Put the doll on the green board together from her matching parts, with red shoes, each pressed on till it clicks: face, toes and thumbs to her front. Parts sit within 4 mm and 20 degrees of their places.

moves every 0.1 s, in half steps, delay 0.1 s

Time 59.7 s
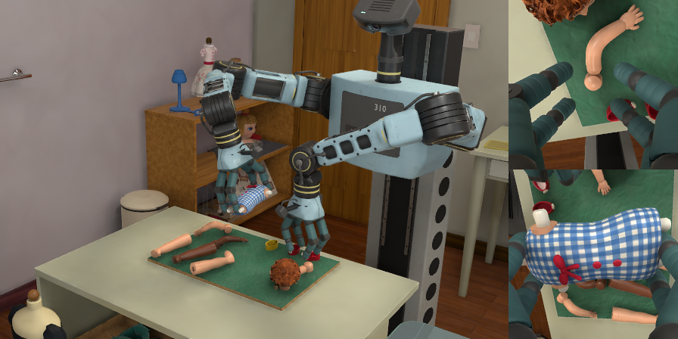C519 R502632605529596498436518425095t519442631i519554631m481557631r481447631e488578683 L536659594500600500434500575033t519525631i519475631m481475631r481524631e600572565

Ri502446492m502443492r502552492 L502562502
Ri502446492m502442492r502552492 L502564502
Ri502446492m502442492r502551492 L504556502
Ri502446492m502442492r502551492 L502540502
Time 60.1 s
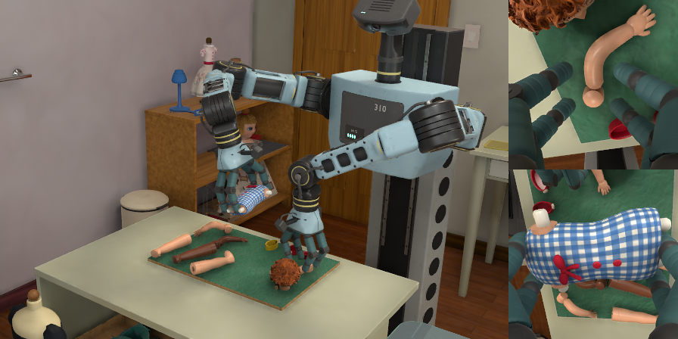C519 R502632605529596498436518425095t519442631i519554631m481557631r481447631e488578683 L536669594501600500434500575033t519525631i519475631m481475631r481524631e597577565

Ri502446492m502442492r502551492 L502522502
Ri502446492m502442492r502551492
Ri502446492m502442492r502551492
Ri502446492m502442492r502551492
Ri502446492m502442492r502551492
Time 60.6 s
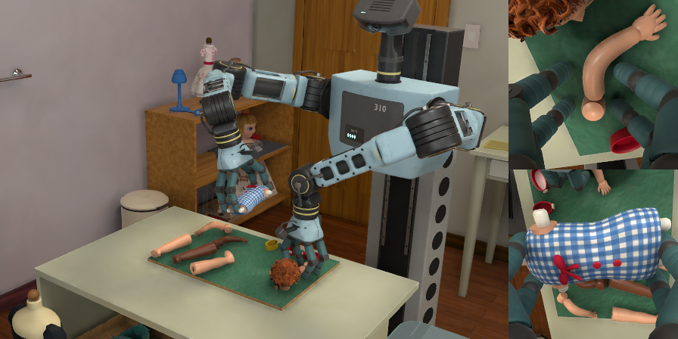C519 R502632605529596498436518425095t519442631i519554631m481557631r481447631e488578683 L536672595500600500434500575033t519525631i519475631m481475631r481524631e596579565

Ri502446492m502442492r502551492
Ri502446492m502442492r502551492 Lt500494500i500505500m500505500r500494500
Ri502446492m502442492r502551492
Ri502446492m502442492r502551492 Li500506500m500506500
Ri502446492m502442492r502551492 Lt500494500i500506500m500506500r500494500
Ri502446492m502442492r502551492 Lt500494500i500505500m500506500r500494500
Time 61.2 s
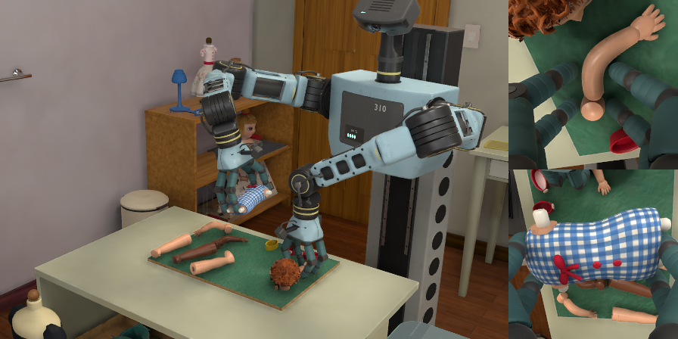C519 R502632605529596498436518425095t519442631i519554631m481557631r481447631e488578683 L536672595500600500434500575023t519520632i519481631m481481631r481519631e596579565

Ri502446492m502442492r502551492 Lt500494500i500505500m500506500r500494500
Ri502446492m502442492r502551492 Lt500493499i500506499m500500499r500499499
Ri502446492m502442492r502551492 Lt500493497i500510496m500511496r500488495
Ri502446492m502442492r502551492 Lt500482491i500527486m500528486r500471485
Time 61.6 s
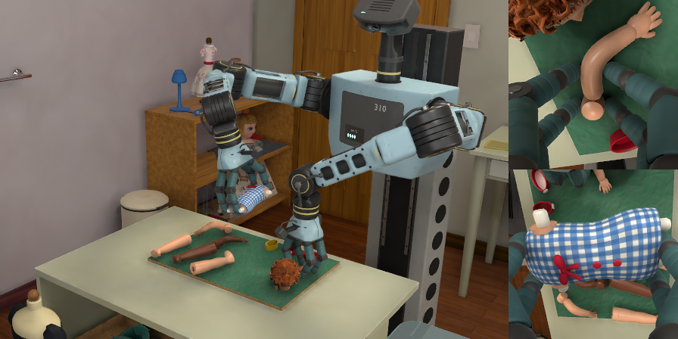C519 R502632605529596498436518425095t519442631i519554631m481557631r481447631e488578683 L536672595500600500434500575016t519516632i519483632m481482632r481518632e596579565

Ri502446492m502442492r502551492 Lt500473484i500539474m500541474r500459473
Ri502446492m502442492r502551492 Lt500472483i500542470m500543470r500457470
Ri502446492m502442492r502551492 Lt500474484
Ri502446492m502442492r502551492 L500490502t500474485
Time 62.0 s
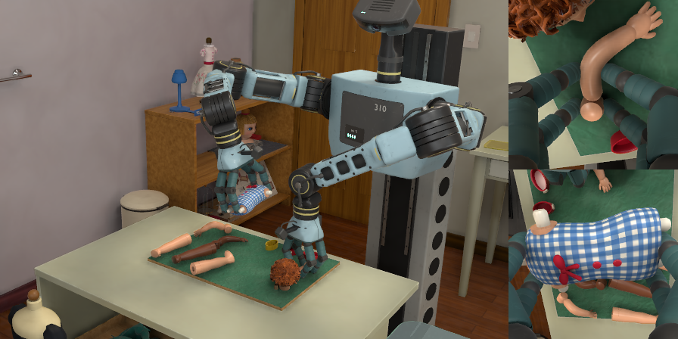C519 R502632605529596498436518425095t519442631i519554631m481557631r481447631e488578683 L537672594500600500434500575012t518513630i519484631m481483631r481515631e596579565

Ri502446492m502442492r502551492 L502470502e508482500
Ri502446492m502442492r502551492 L502454500504498506500r500459471e524476493
Ri502446492m502442492r502551492 L502446498513492515500e547478481
Ri502446492m502442492r502551492 L504450494521488525500
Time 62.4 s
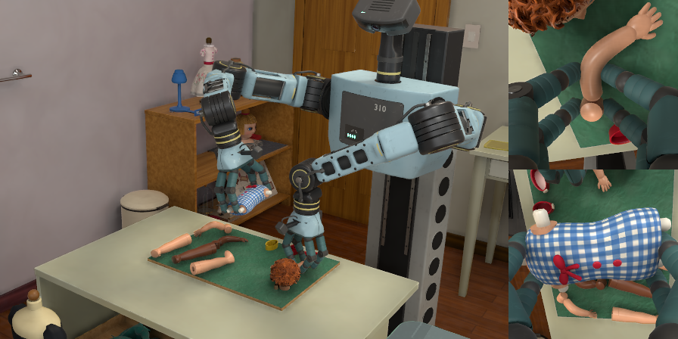C519 R502632605529596498436518425095t519442631i519554631m481557631r481447631e488578683 L536668595499600501433499575012t518513630i519485631m481483631r481515631e597577564

Ri502446492m502442492r502551492 L503452490528484530500
Ri502446492m502442492r502551492 L505456488530484532500
Ri502446492m502442492r502551492 L505458486530482534500
Ri502446492m502442492r502551492 L503460486530482534500
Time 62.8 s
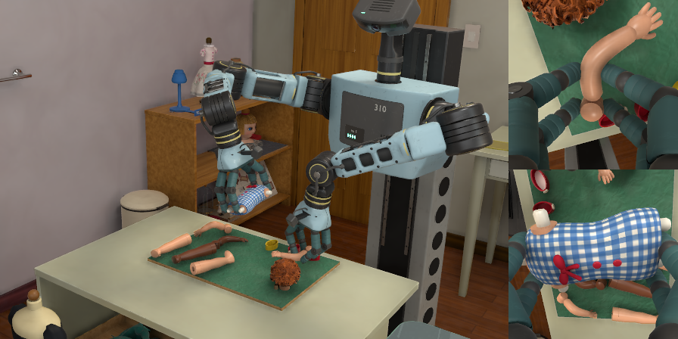C519 R502632605529596498436518425095t519442631i519554631m481557631r481447631e488578683 L537660593483597514430478567012t518513630i519485631m481483631r481515631e609576559

Ri502446492m502442492r502551492 L503462484532482534500t501475486
R508504496i502446492m502442492r502551492 L505462484532484534500
R517514485i502446492m502442492r502551492 L505464484532484534500
R532528470i502446492m502442492r502551492 L505462482532482534500
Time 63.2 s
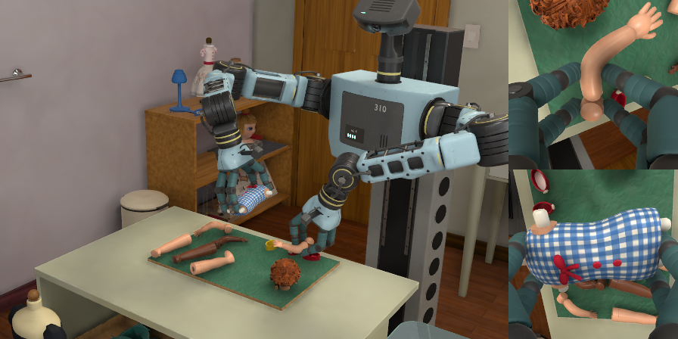C519 R503632604529596498436518425095t519442631i519554631m481557631r481447631e488578682 L536653591461587529431451553012t518513630i519484631m481483631r481515631e628581555

R546542455500500502500i502446492m502442492r502551492 L505464482532482534500
R551548449i502446492m502442492r502551492 L503464482532482534500
R549544451i502446492m502442492r502551492 L503464482532482534500
R538534464i502446492m502442492r502551492 L503464484530482534500
